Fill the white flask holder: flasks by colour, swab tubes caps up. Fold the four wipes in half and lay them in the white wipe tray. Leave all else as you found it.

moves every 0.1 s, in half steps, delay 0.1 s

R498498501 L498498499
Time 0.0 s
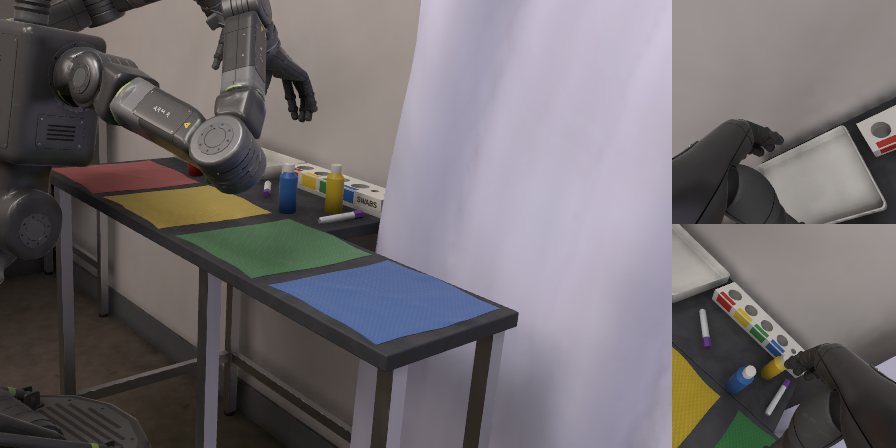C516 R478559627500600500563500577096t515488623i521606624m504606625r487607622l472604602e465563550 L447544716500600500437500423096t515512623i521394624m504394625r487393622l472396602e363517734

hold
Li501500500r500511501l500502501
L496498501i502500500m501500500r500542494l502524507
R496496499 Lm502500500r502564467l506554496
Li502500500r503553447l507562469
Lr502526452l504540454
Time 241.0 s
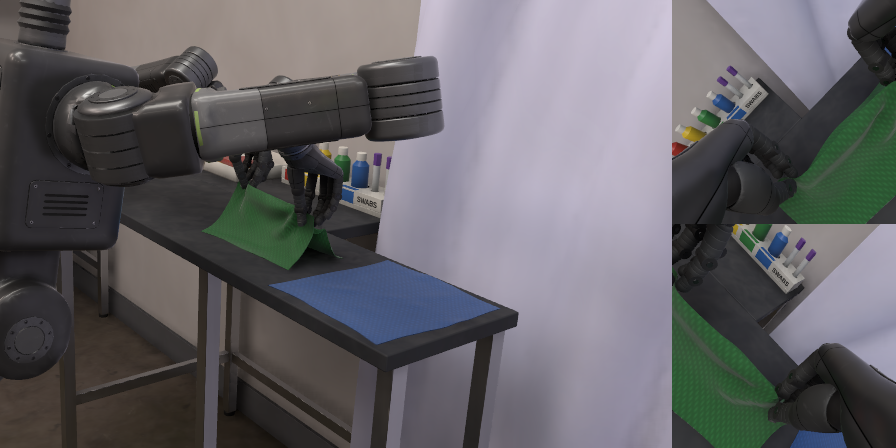C516 R496591572500600500559500581000t516538627i523553627m503552628r487547622l472549609e523528486 L468586606501600501412501453003t514458624i522445626m504435624r487445621l472444610e387556644

R500466500501498498500e496478493 L500468500
R502466501 L500470500501500498500
R502466501501500498500 L501470502
R502470501 L501470502501502498500
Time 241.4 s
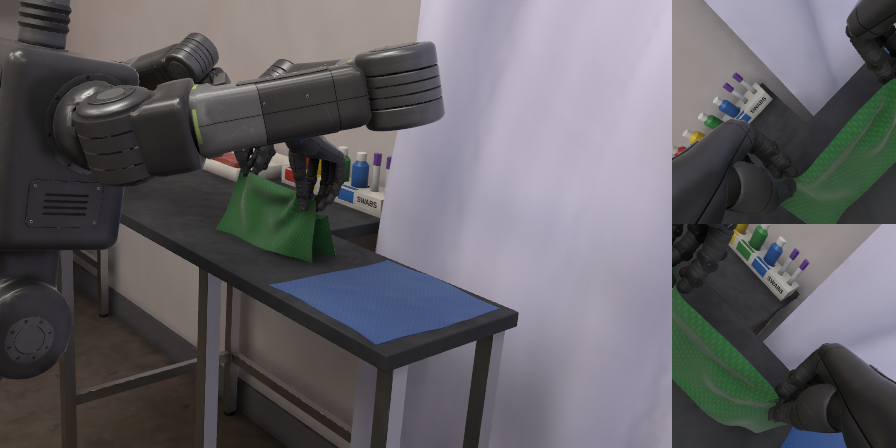C516 R497584572501600501558498581000t516538627i523553627m503552628r487547622l472549609e522525484 L468580606501600501412502453002t514457624i522445626m504435624r487445621l472444610e388553645

R505468503501500498500 L503468503501502498500
R505468505503498497500 L505470503503500497500
R506468507 L505470505503500497500
R506470507503500497500 L505470505503500497500
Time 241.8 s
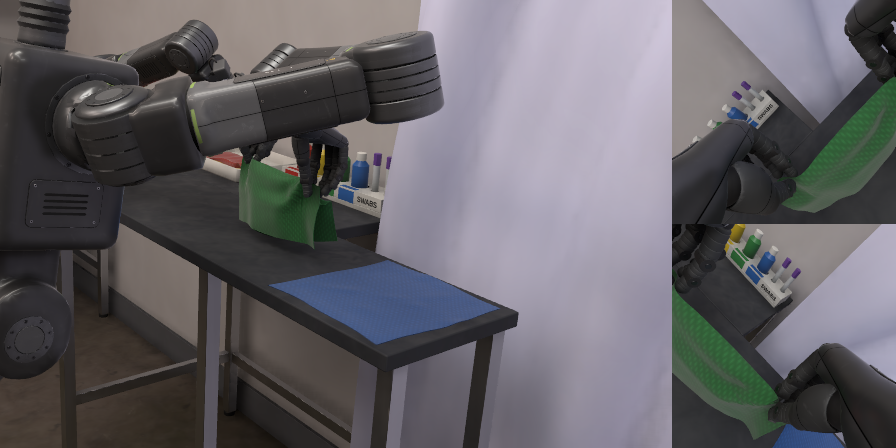C516 R498578573503600502558496581000t516538627i523553627m503552628r487547622l472549609e522522483 L469574607503600503411504454002t514457624i522445626m504435624r487445621l472444610e389550645

R506470507503500497500 L505470505503500497500
R506470507503500495500 L507470504503500495500
R508470506503500495500 L507472504503500495500e502482499
R507474504503500497500 L505474505
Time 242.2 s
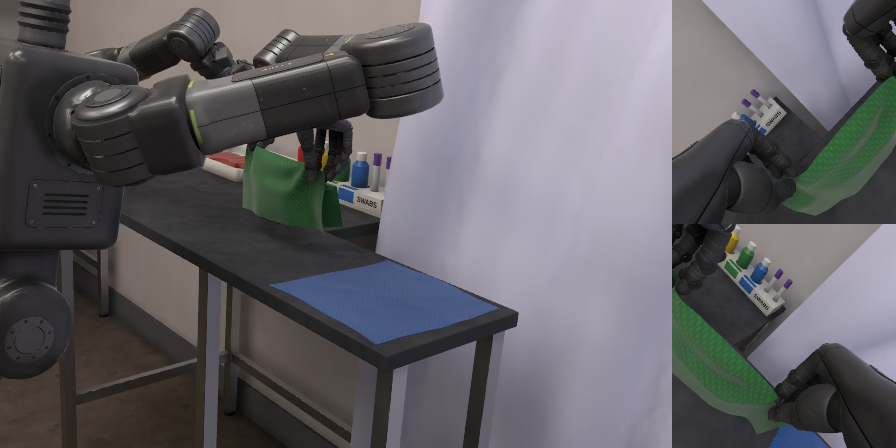C516 R499572575505600504558493581000t516538627i523553627m503552628r487547622l472549609e521520483 L471568608505600505411507454002t514457624i522445626m504435624r487445621l472444610e390547644

R505478503503500497500 L503478505503500497500
R502484501 L503484503
R501488502 L502488501
R501492502 L500492500
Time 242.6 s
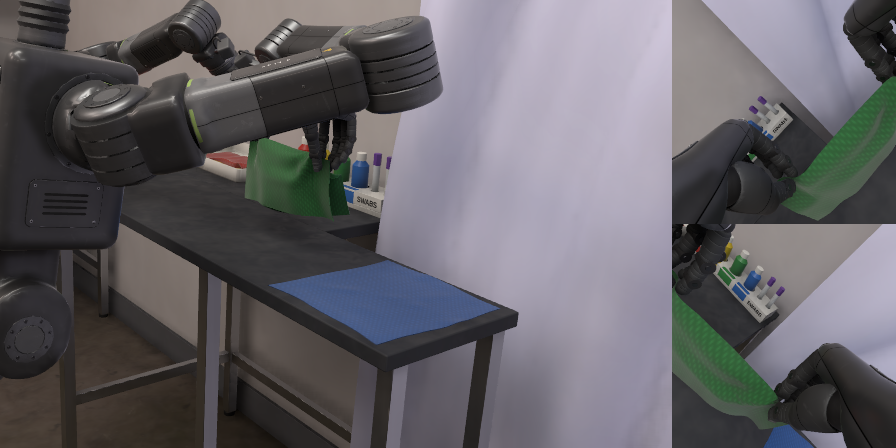C516 R501568576507600506557491581000t516538627i523553627m503552628r487547622l472549609e521519482 L472564609507600507412510454002t514457624i522445626m504435624r487445621l472444610e390545644

R500494500 L498494501
Re496492501
hold
hold
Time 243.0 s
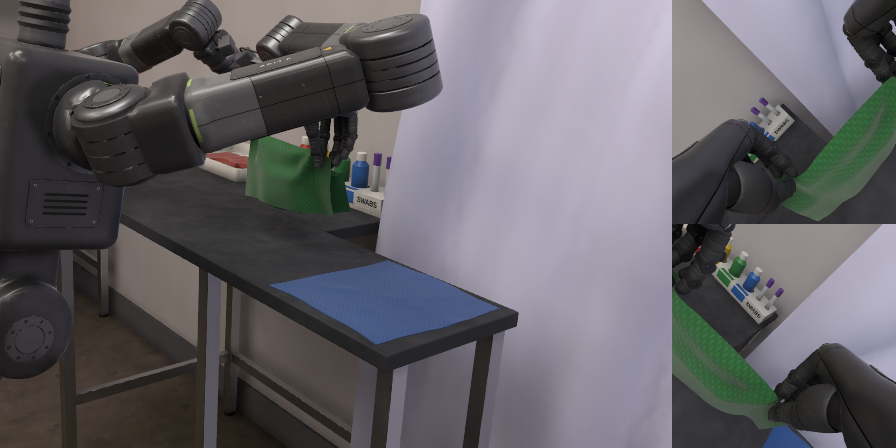C516 R501567576507600506558491581000t516538627i523553627m503552628r487547622l472549609e521518482 L472563610508599507412510454002t514457624i522445626m504435624r487445621l472444610e390544644

hold
hold
hold
hold
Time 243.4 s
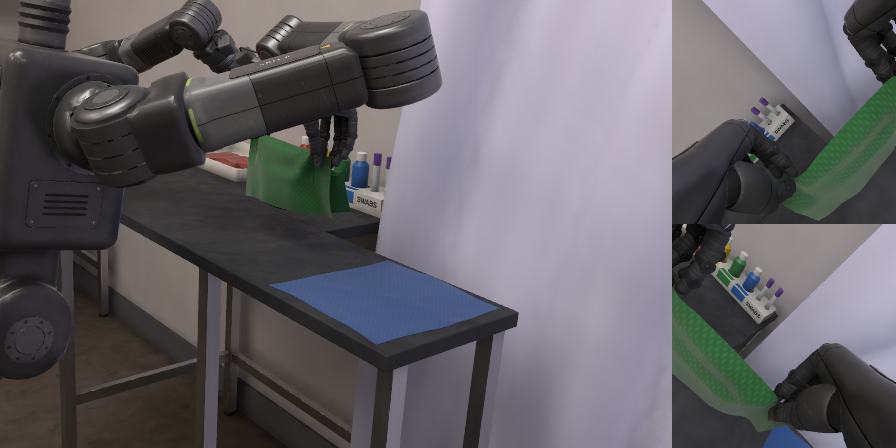C516 R501567576507600506558491581000t516538627i523553627m503552628r487547622l472549609e520517482 L472563610508599507412510454002t514457624i522445626m504435624r487445621l472444610e390544644

hold
hold
hold
B500502500
B500507500
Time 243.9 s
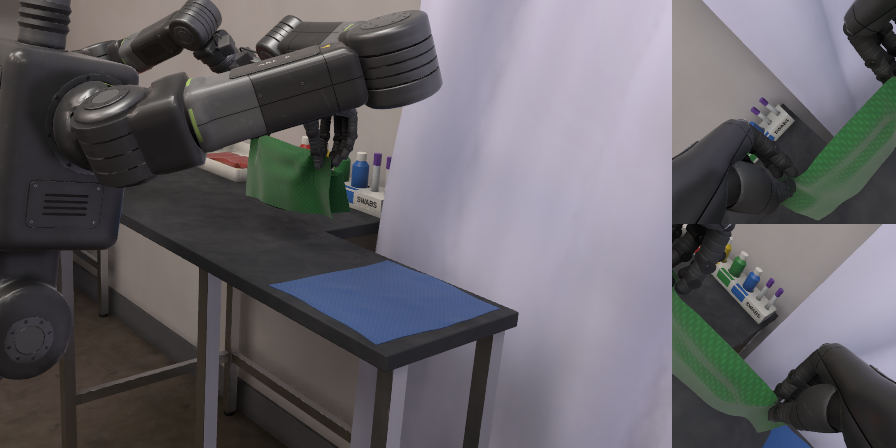C516 R501567576507600506557491581000t516538627i523553627m503552628r487547622l472549609e520517482 L472563610507599507412510454002t514457624i522445626m504435624r487445621l472444610e390544644

B501515500
B502522500
B502529500
B502536500
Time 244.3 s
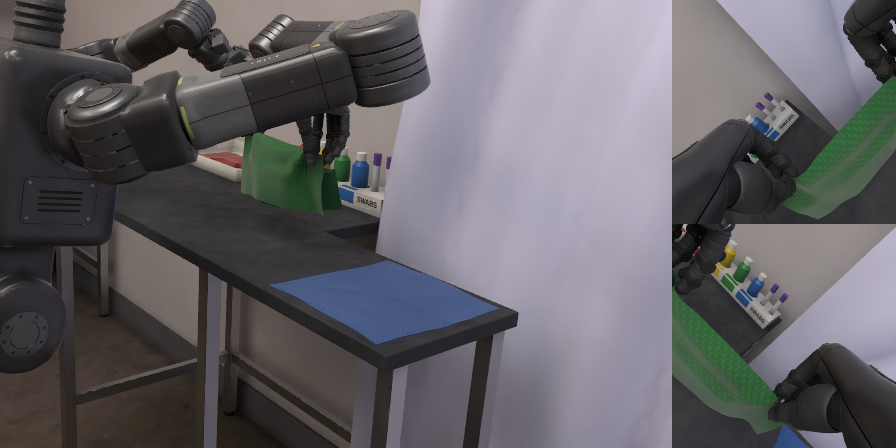C516 R497567582507600506557490581000t516538627i523553627m503552628r487547622l472549609e517517487 L468563615507599507412510454002t514457624i522445626m504435624r487445621l472444610e387544649

B503542500
L498498499 B503548500
B503553500
B503557500
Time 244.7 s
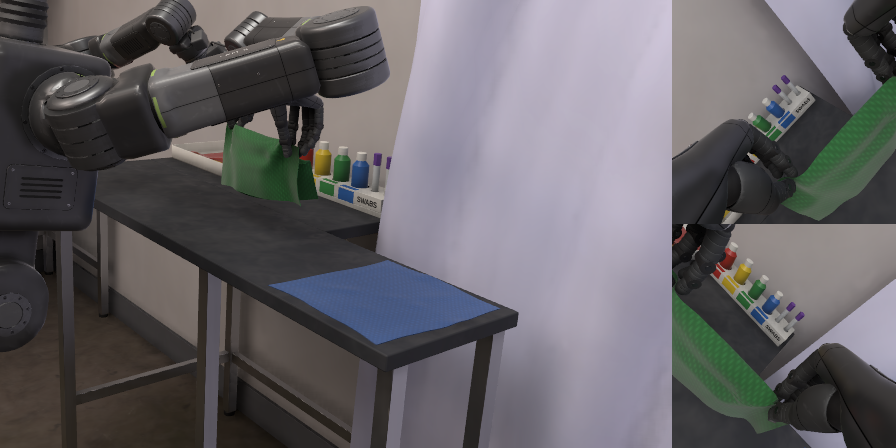C516 R485567597507600506558491581000t516538627i523553627m503552628r487547622l472549609e506517501 L456563630507599507412510454002t514457624i522445626m504435624r487445621l472444610e376544663

B504562499
B504566499
B505567500
B505569500
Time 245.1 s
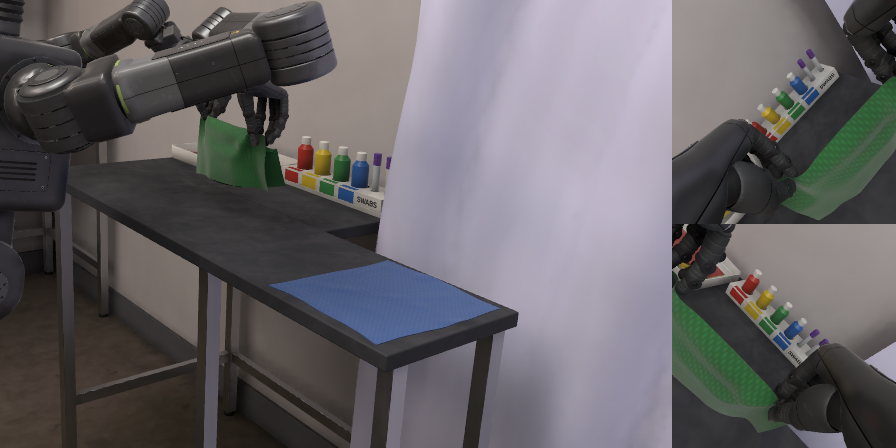C516 R468567619507600506558491581000t516538627i523553627m503552628r487547622l472549609e490517522 L439564652507599507411510455002t514457624i522445626m504435624r487445621l472444610e360544684

B504569500
B504570500
B504569500
B504568500
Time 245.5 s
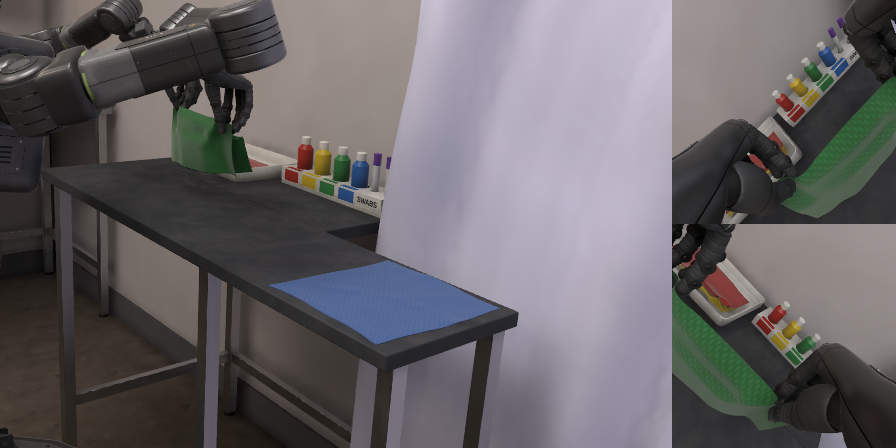C516 R450567643507600506558491581000t516538627i523553627m503552628r487547622l472549609e471517546 L421563676508599507411510455002t514457624i522445626m504435624r487445621l472444610e342544708

B504565500
B505563499
B504559499
B503556500
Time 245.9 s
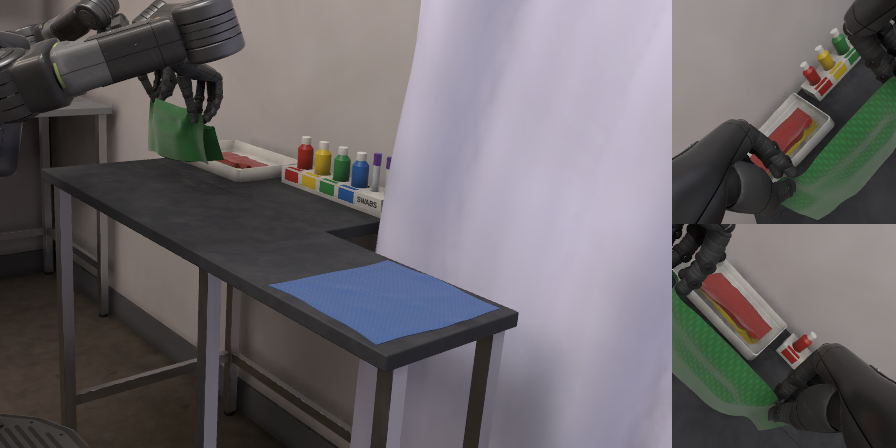C516 R433567665508600506558491581000t516538627i523553627m503552628r487547622l472549609e454517569 L404564699508599507411510455002t514457624i522445626m504435624r487445621l472444610e324544731

B503550500
B503545500
B502538500
B502532500
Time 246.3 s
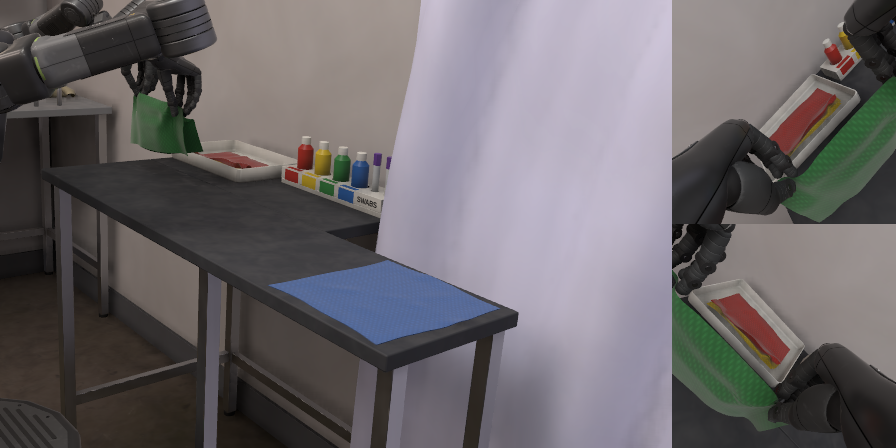C516 R420567682508600506558491581000t516538627i523553627m503552628r487547622l472549609e440517586 L391564716508599506411510455002t514457624i522445626m504435624r487445621l472444610e311544749

B502525500
B501518500
B501510500
hold
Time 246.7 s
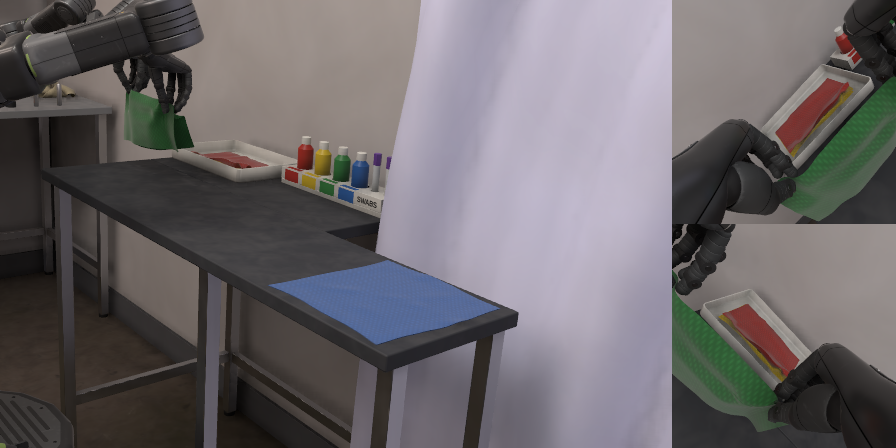C516 R414567690508600506558491581000t516538627i523553627m503552628r487547622l472549609e433517595 L385564724508600506411510455002t514457624i522445626m504435624r487445621l472444610e304544758

hold
hold
hold
hold
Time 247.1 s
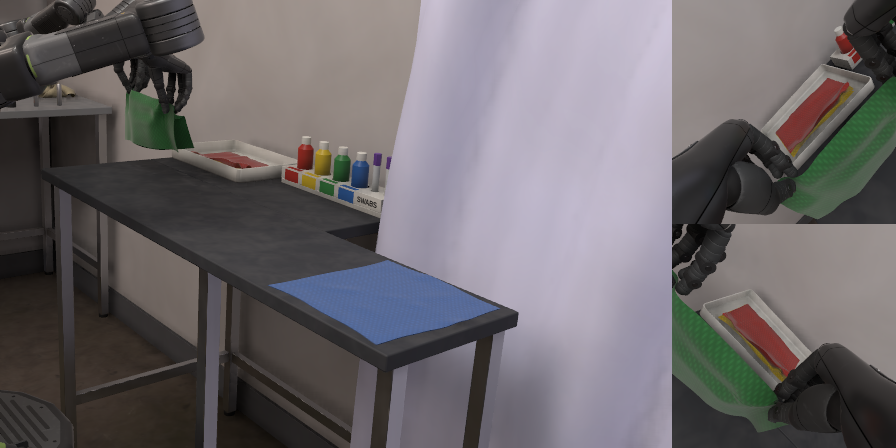C516 R414567690507600506558491581000t516538627i523553627m503552628r487547622l472549609e433517596 L385563723507599507411510455002t514457624i522445626m504435624r487445621l472444610e303544759

hold
hold
R502498501 L502498501
R507498504501500498500 L507498504501500498500
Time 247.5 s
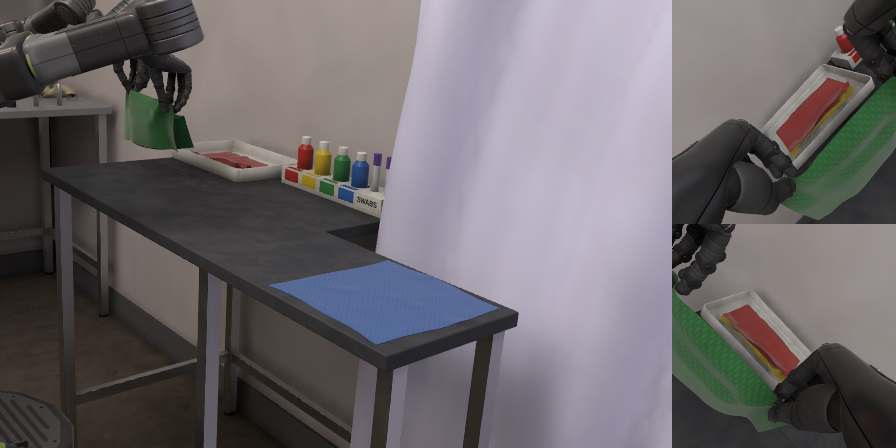C516 R414567690507600506558491581000t516538627i523553627m503552628r487547622l472549609e433517596 L385564724508599507411510455002t514457624i522445626m504435624r487445621l472444610e303544759

R515500510503500495500 L515498510503500495500
R523500517505500495500 L523498517505500495500
R533500524507500494500 L533498524506500492500
R541498531508500492500 L541498531508500492500
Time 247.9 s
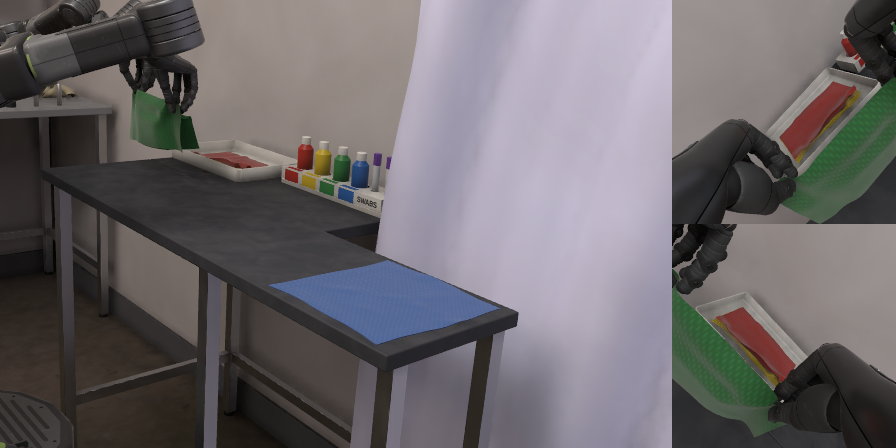C516 R418567693510599509557487581000t516538627i523553627m503552628r487547622l472549609e433518597 L389564727510599509412513455002t514457624i522445626m504435624r487445621l472444610e304545759

R548500535510500489500 L548498533510500489500
R551500536511500487500e503510512 L551498536511500487500
R553500538511500487500e502510516 L552498540511500487500
R552500540511500487500e505512517 L552498540509500487500
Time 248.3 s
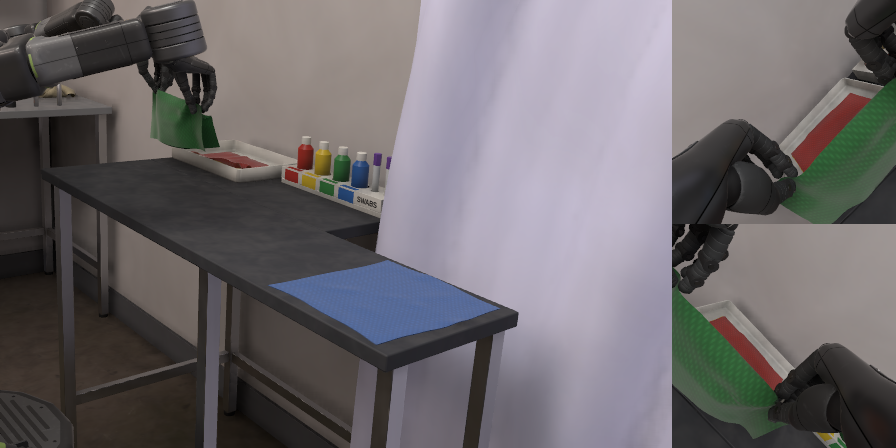C516 R429568701518597515556478580000t516538627i523553627m503552628r487547622l472549609e434521599 L400563734518597516413523456002t514457624i522445626m504435624r487445621l472444610e306547758

R552502540511500489500e505518517 L554500540509500487500e510510497
R554500540511500489500e503520520 L553498538511498487500
R553500538511500487500e503520520 L551496538511498487500
R551502538511500487500e502520524 L551500538511500487500
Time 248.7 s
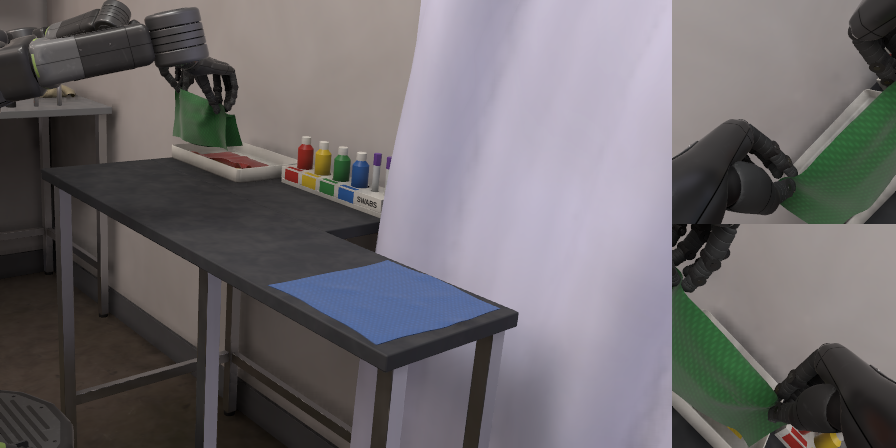C516 R440568710526594522554467578000t516538627i523553627m503552628r487547622l472549609e434524602 L411563743525594522416533458002t514457624i522445626m504435624r487445621l472444610e310548757

R552502540511500487500e502518522 L554500540511500487500
R554504540511500489500e501520527 L552502542511500487500
R552508540511500489500e501526529 L552508540511500487500
R552508540513500486500e501528527 L550508541511500487500
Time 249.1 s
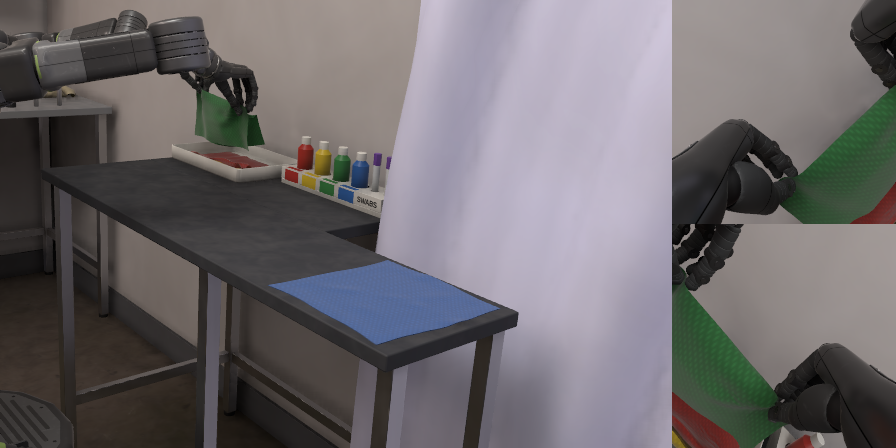C516 R452569719533590528551458575000t516538627i523553627m503552628r487547622l472549609e435528607 L423564752533590529419543460002t514456623i522445626m504435624r487445621l472444610e314550755

R550512541513500486500e500532531 L550510539511500487500
R548514541513500486500e499534533 L548512541510500485500
R548516541513500486500 L548516541510500485500
R548516541513500486500 L549518543513500486500
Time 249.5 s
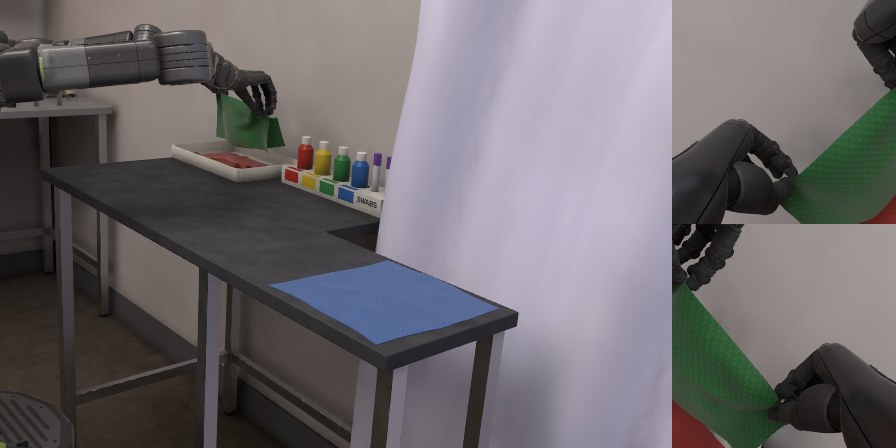C516 R463572728541584536546447571000t516538627i523553627m503552628r487547622l472549609e435533613 L434567761541584535423553464002t514456623i522445626m504435624r487445621l473444610e318553753

R545516538511500487500 L545516538511500487500
R540516535509500487500 L540516535509500487500
R532512529510500489500 L532512529508500490500
R525508522508500492500 L524510521508500492500
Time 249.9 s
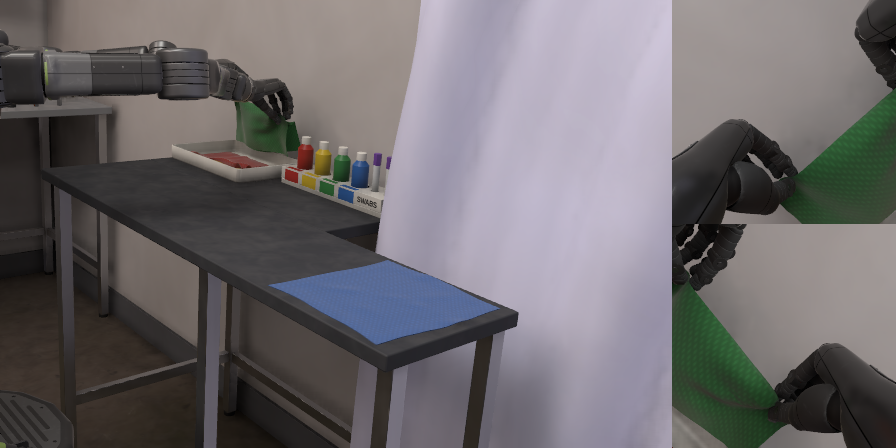C516 R473576736548577541541439567000t516538627i523553627m503552628r487547622l472549609e434541620 L444571769548578541428561468001t514456623i522445626m504435624r487445621l472444610e324558749

R516504512 L514504515
R508502508503500497500e494506516 L508502508503498495500e511500493
R503500503 L503498503
hold
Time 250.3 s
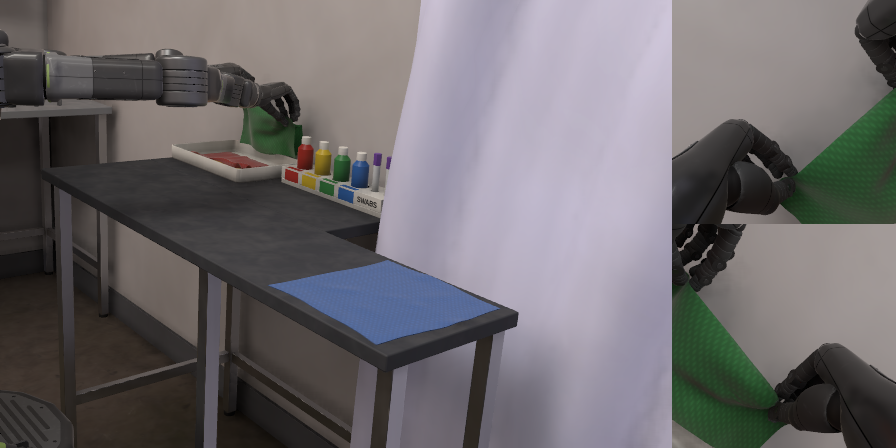C516 R476577739550575544539435565000t516538627i523553627m503552628r487547622l472549609e432545624 L447572772550575544430565470001t514456623i522445626m504435624r487445621l472444610e326559747

hold
hold
hold
hold
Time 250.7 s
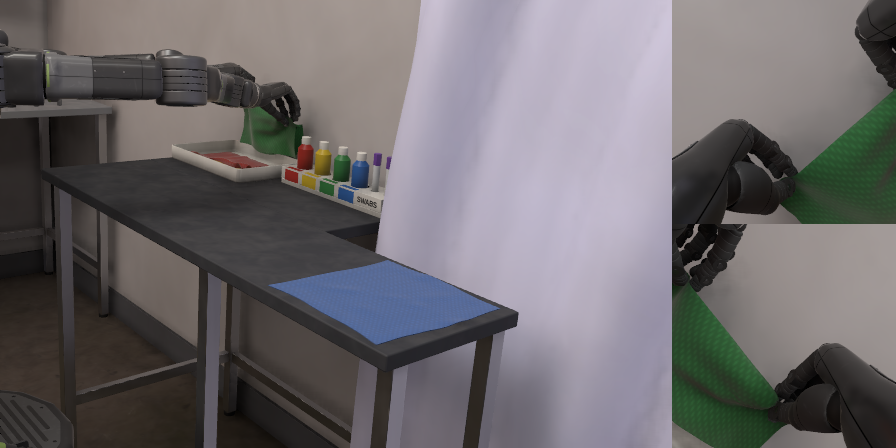C516 R476577739550574544539435565000t516538627i523553627m503552628r487547622l472549609e432545624 L447572772550574544430565470001t514456623i522445626m504435624r487445621l472444610e327559747

hold
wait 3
R497498497 L495498497
R494500493 L493500496
R489506490 L490504492500502500500
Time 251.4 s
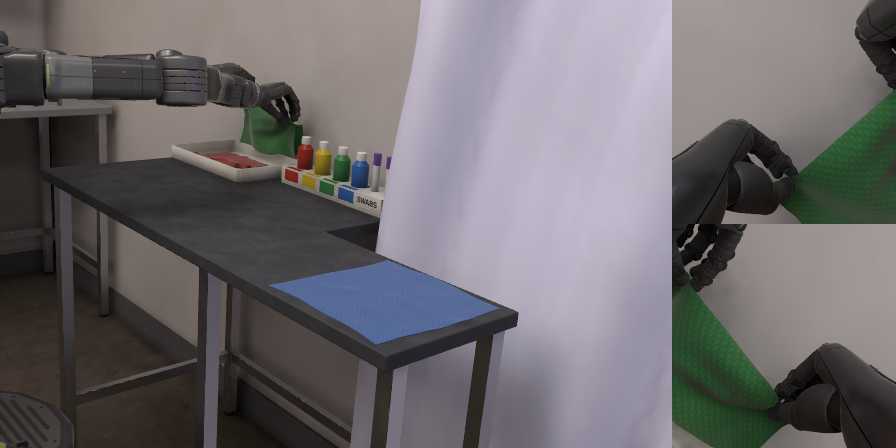C516 R476577739550574544539435565000t516538627i523553627m503552628r487547622l472549609e432545624 L447572772550574544430565470001t514456623i522445626m504435624r487445621l472444610e327559747

R486510487500502500500 L487510489
R486516487 L486518487
R487522489498500501500 L489522489
R489526489 L487524489499500502500
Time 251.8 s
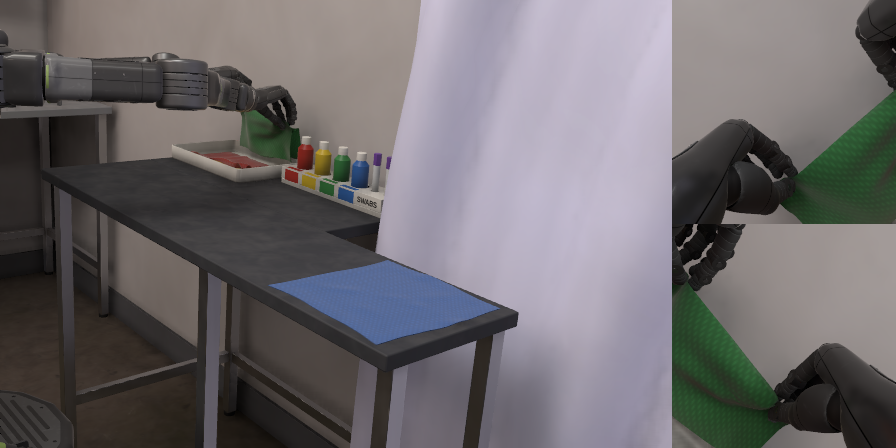C516 R474580737551574544540435565000t516538627i523553627m503552628r487547622l472549609e433547622 L445575770551574543430565470001t514456623i522445626m504435624r487445621l472444610e324561748

R487524489499500502500 L487524489497500505500
R487520489497500505500 L484522488497500505500
R484518488495500505500 L484520486497500505500
R486516487495500505500 L482520486495500503500
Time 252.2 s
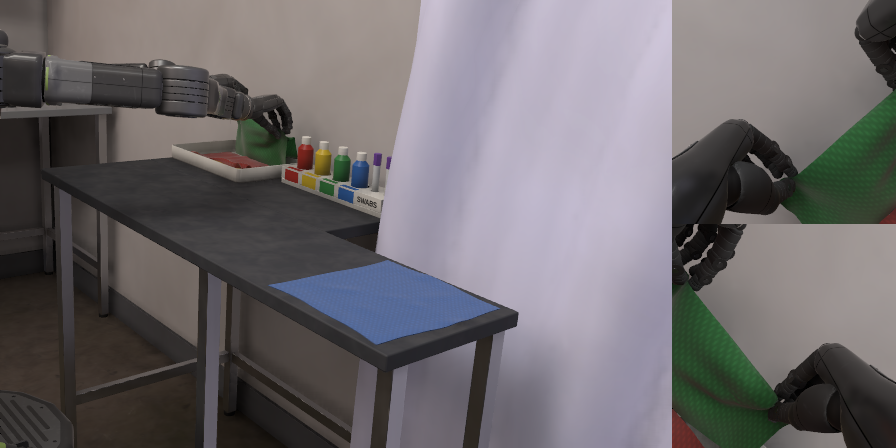C516 R472585735549576543541437566000t516538627i523553627m503552628r487547622l472549609e434549620 L443580768549576542428563469001t514456623i522445626m504435624r487445621l472444610e323564748

R484516488495500505500 L481520484495500505500
R484516488495500505500 L482520486495500505500
R486514487495500505500e501494498 L482518486495500505500
R486514487495500505500 L482520486495500505500
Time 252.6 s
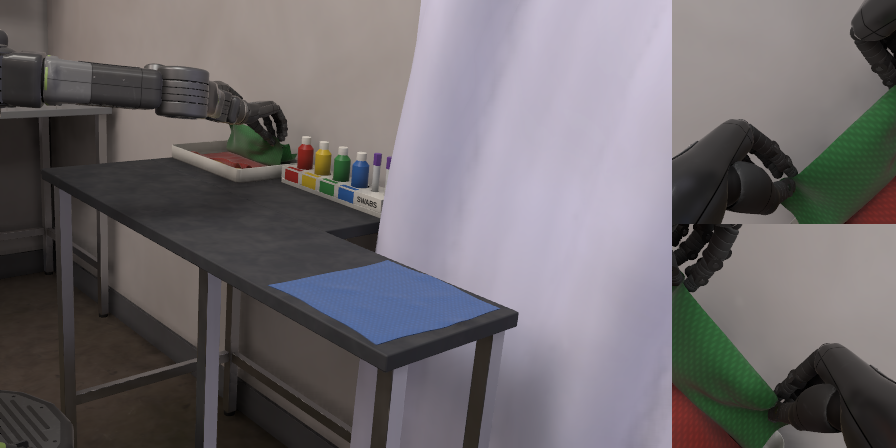C516 R469589733546579540543441568000t516538627i523553627m503552628r487547622l472549609e434550618 L439585765546579540426559467001t514456623i522445626m504435624r487445621l472444610e320566749

R487512489495500505500 L481520484495500505500
R485512490495500505500 L481520484495500505500
R485512490495500505500 L481518484495500505500
R487512489495500505500 L481518484495500505500e493498504
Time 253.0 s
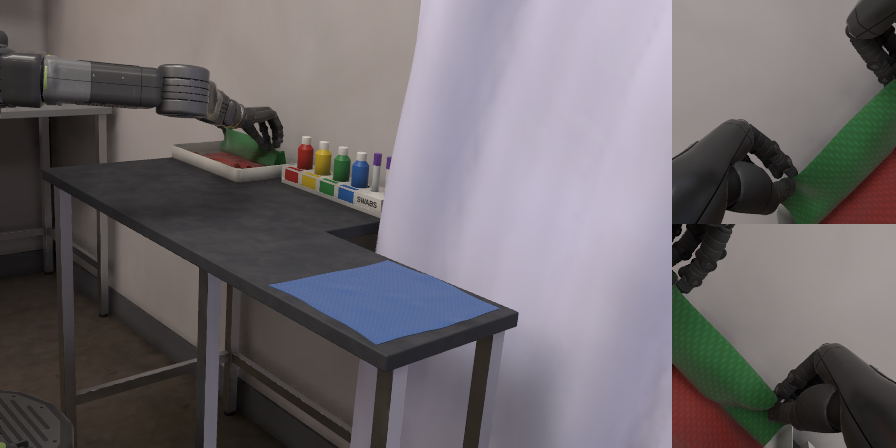C516 R466593730543582537545445570000t516538627i523553627m503552628r487547622l472549609e434549617 L436589762543582537424555465001t514456623i522445626m504435624r487445621l472444610e318568750

R487514489495500505500 L481518484496500507500
R486512487495500505500 L482518486496500507500
R486514487493500506500 L483520484493500506500
R487512489493500506500 L484520486493500506500
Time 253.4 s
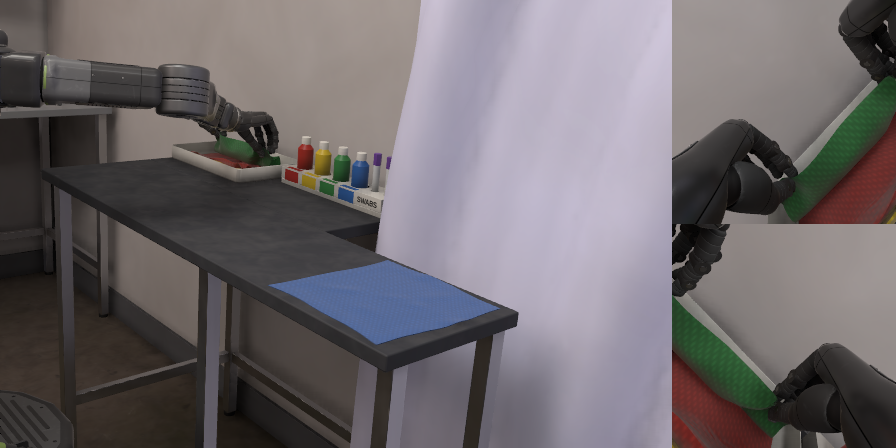C516 R463596728540585534548449572000t516538627i523553627m503552628r487547622l472549609e435549616 L432594759539585535422551464001t514456623i522445626m504435624r487445621l472444610e316568751

R487512489495500505500 L481518484493500506500
R487512489495500505500 L482518486496500507500
R487514489494500508500 L482518486495500505500
R487512491 L484516486495500505500
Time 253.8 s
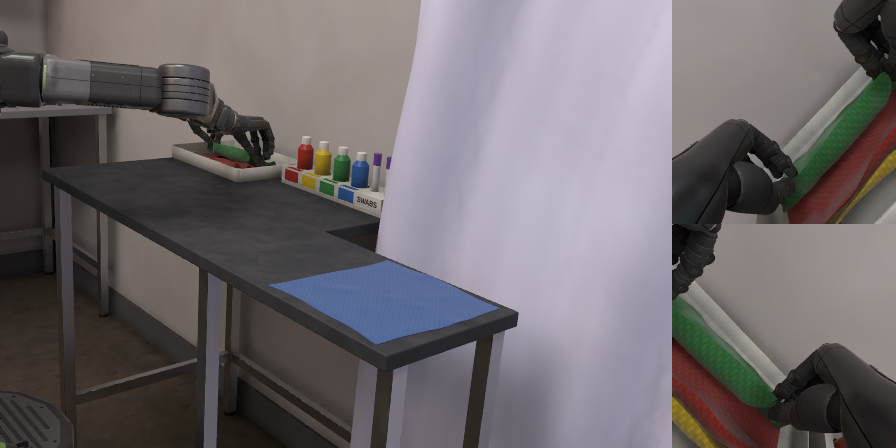C516 R461599726536588531550454574000t516538627i523553627m503552628r487547622l472549609e435549615 L429598756535588531420546461001t514456623i522445626m504435624r487445621l472444610e314569751

R489510490497500505500 L484514488495500505500
R492506494497500503500 L489510490
R495502495497500503500e499490504 L493506496499500502500
hold
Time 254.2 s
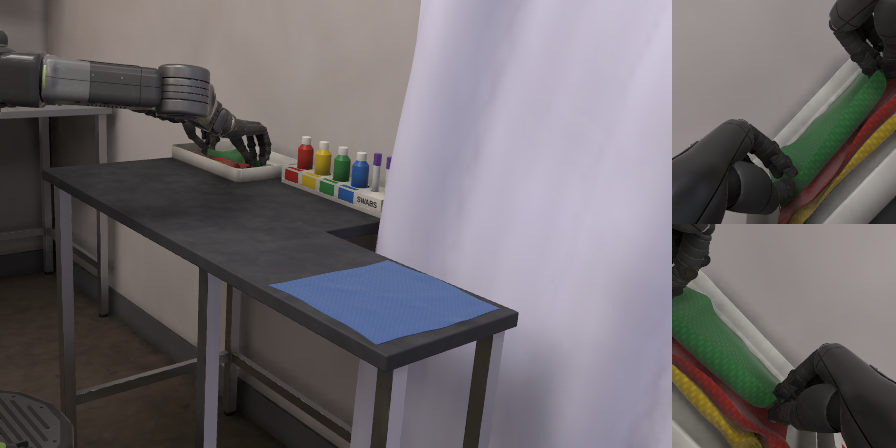C516 R459602724533590528551458575000t516538627i523553627m503552628r487547622l472549609e435549615 L426602754533590528418542460001t514456623i522445626m504435624r487445621l472444610e313571751

L498498499
hold
hold
R495498497
R492498494502500499500
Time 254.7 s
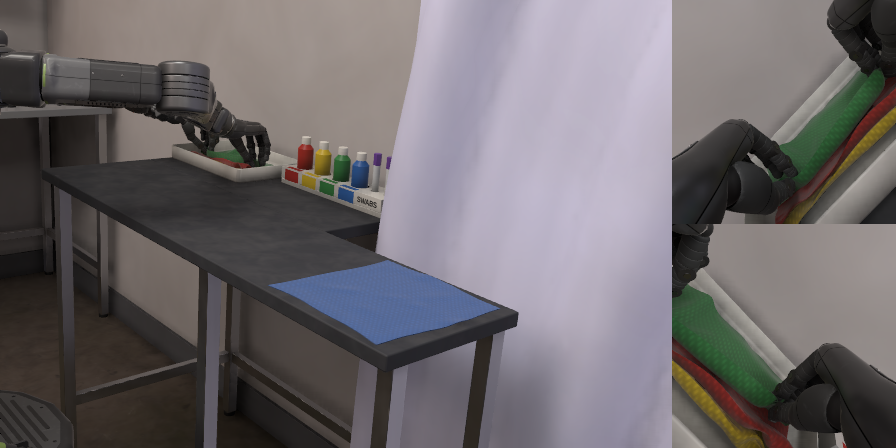C516 R459602724532591527551459575000t516538627i523553627m503552628r487547622l472549609e435548615 L426602754532591528418541460001t514456623i522445626m504435624r487445621l472444610e313571751

R492498492
R494498491501500498500 L497498497501500498500
R492496494
R492498494
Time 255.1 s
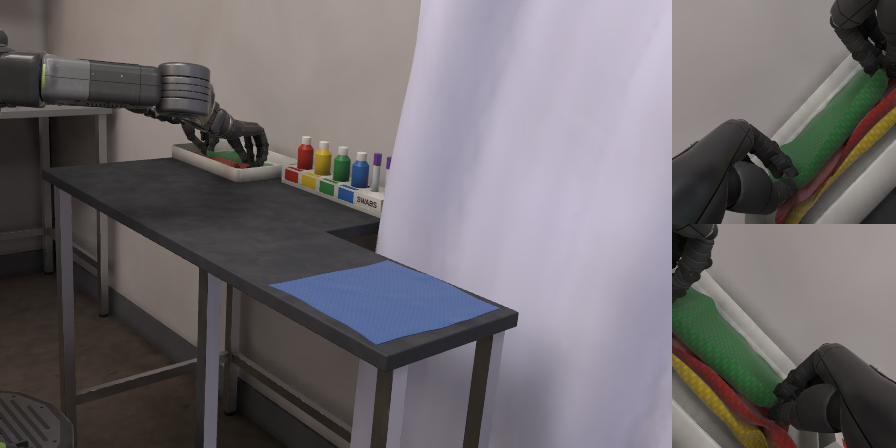C516 R458602723533590528551458575000t516538627i523553627m503552628r487547622l472549609e435548614 L426602753532590528418542460001t514456623i522445626m504435624r487445621l472444610e313571751

L499496498
R497498497
R499496498502498499500
hold
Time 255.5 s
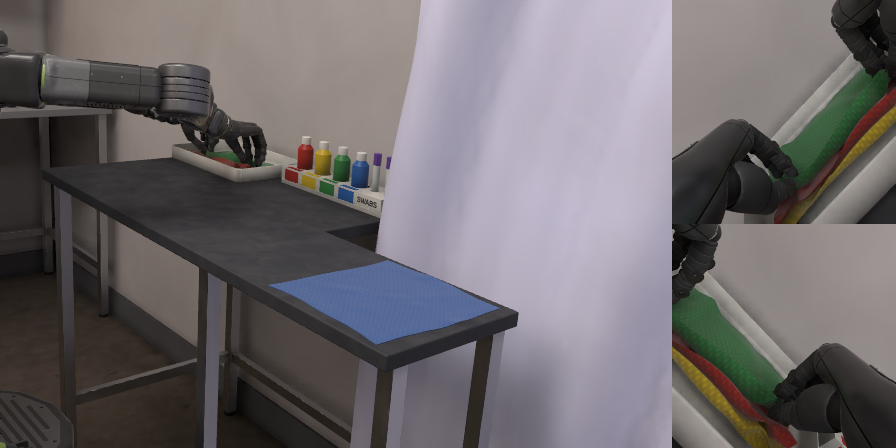C516 R457602722533590528551458575000t516538627i523553627m503552628r487547622l472549609e435548613 L425602753533590528419542460001t514456623i522445626m504435624r487445621l472444610e313571751

R498498499500500500500
hold
Rt501520493i498490496m501492495r500502500l500502500 Lt503491497i499509497r500499500l500498500
R498496499t500507497i498500499m501502497r499510501l499507501 L498496501t502502499i499500498m500498500r500493501l500493500
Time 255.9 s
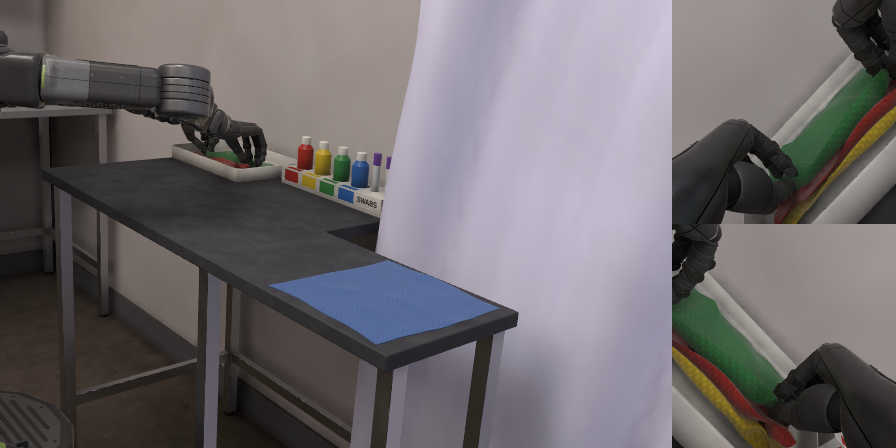C516 R457602722533590529551457575000t516538627i523553627m503552628r487547622l472549609e435549613 L426602753533590528419542460001t514456623i522445626m504435624r487445621l472444610e313571751

Rt499491498i499512499m501511499r500515500l499518501 Lt501515501i499488500m500496501r500488500l500491500
R498494499t499486499i499515500m501514499r500517500l500520500 L496494499t501519501i499486500m500496501r501491500l500490500
R498492499t500483498i499517499m501513498r501510499l501514500 L496492499t501518501i500487500r500491500l501492500
R498490499t500490499i500508499m500509498r500509500l501507499 L498490499t500509500l500493500
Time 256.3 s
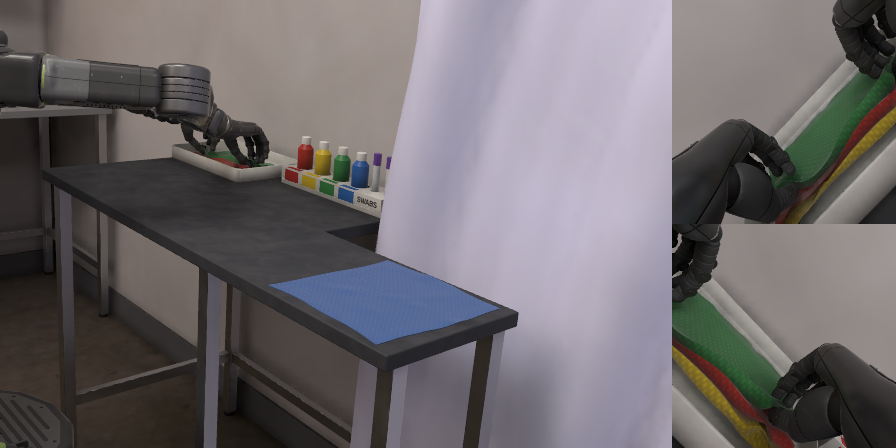C516 R457602722533590529551457575013t515534625i521562626m504561627r487561622l471564610e435548613 L425602753533590528419542460018t515467624i521436626m504432625r487435622l472435610e313571751

R497486497498500501500i500502499m500504499r500505500l501503500 L498484499
R497478497497500503500 L497478497497500503500
R495470497494500508500 L495472495494500508500
R495464497492500510500t500501500 L495466495492500510500
